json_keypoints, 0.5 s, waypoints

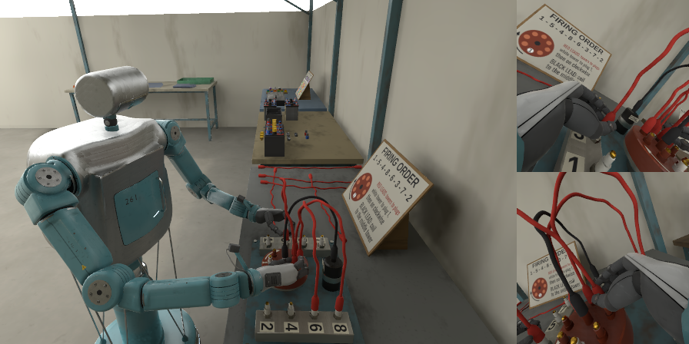R 667 -9 121, 6 95 -32, 99 0 16, 16, tips 14 33 124, 23 64 126, 4 63 126. L 586 163 86, 64 -74 -18, -76 -63 -12, 16, tips 18 -31 125, 21 -64 126, 4 -61 124. Base. Camera 846 -672 699, -35 84 -41, 92 38 -2
{"right": {"points": [660.0, -122.0, 159.0, 649.1, -8.5, 117.7, 684.5, -8.6, 123.6], "thumb": [14.0, 32.8, 124.4], "index": [22.7, 64.4, 126.4], "middle": [3.8, 63.1, 125.6]}, "left": {"points": [508.9, 252.4, 106.7, 572.6, 151.7, 83.5, 600.0, 174.5, 87.9], "thumb": [18.4, -31.5, 124.6], "index": [21.1, -63.7, 126.4], "middle": [3.6, -61.1, 124.4]}, "base": [0.0, 0.0, 0.000]}

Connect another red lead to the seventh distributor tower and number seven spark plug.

{"right": {"points": [658.9, -168.3, 175.1, 640.9, -54.8, 132.4, 690.4, -55.0, 140.6], "thumb": [15.2, 24.4, 124.4], "index": [21.5, 69.9, 125.3], "middle": [3.8, 68.5, 125.5]}, "left": {"points": [488.8, 276.3, 135.3, 547.2, 171.3, 111.2, 585.2, 202.7, 117.2], "thumb": [16.3, -24.5, 124.6], "index": [21.1, -69.8, 126.1], "middle": [3.6, -68.5, 125.3]}, "base": [-0.1, 0.0, 0.000]}
